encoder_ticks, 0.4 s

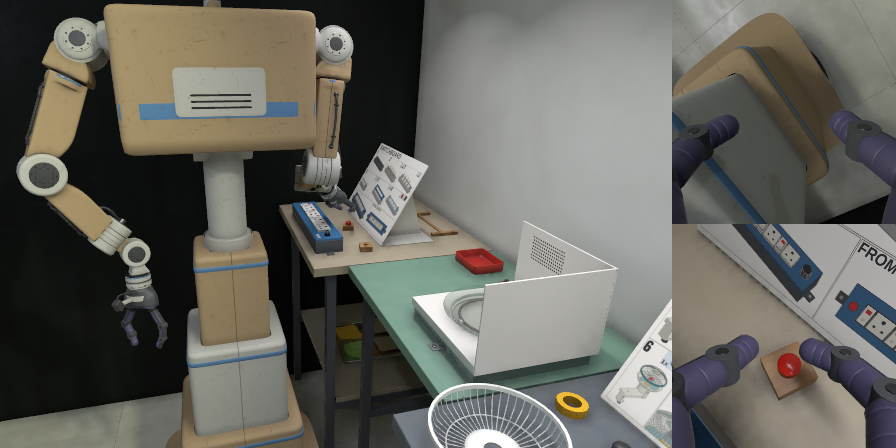R joints -14 -7 1 90 41 -23 96, 340 -425 940, 55 -57 -62, -72 -69 -1, 25, tips 0 -24 145, 0 18 145. L joints -16 27 -67 73 -7 -44 -48, -56 225 755, -18 -2 -98, 53 84 -11, 58, tips 0 38 146, 0 -37 147. Torso joints 753. Base. Camera -1195 49 1454, 91 -26 -34, -27 -96 1
1886,1965,2063,3075,2515,1787,3138,25,0,-24,145,0,18,145,1865,2355,1283,2879,1970,1543,1501,58,0,38,146,0,-37,147,753,0,0,2048

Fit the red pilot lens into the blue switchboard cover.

1952,1932,2090,2992,2576,1807,3143,28,0,-23,146,0,22,147,1864,2355,1284,2879,1970,1543,1501,59,0,38,146,0,-38,147,753,0,0,2048
